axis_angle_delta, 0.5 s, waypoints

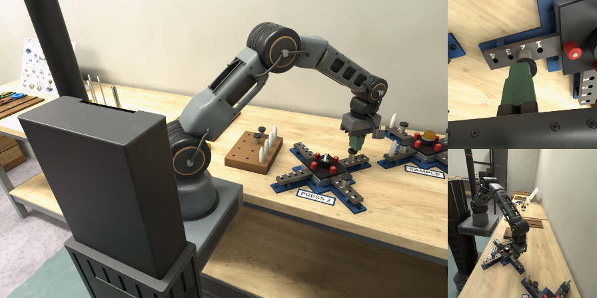R 449 -370 955, 0 0 -100, -66 75 0, 0. Base. Camera -430 -374 1465, 74 40 -54, 45 -89 -5

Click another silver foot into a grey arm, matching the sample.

position: 0.0 0.1 -1.9
base: 0.0 0.0 0.0
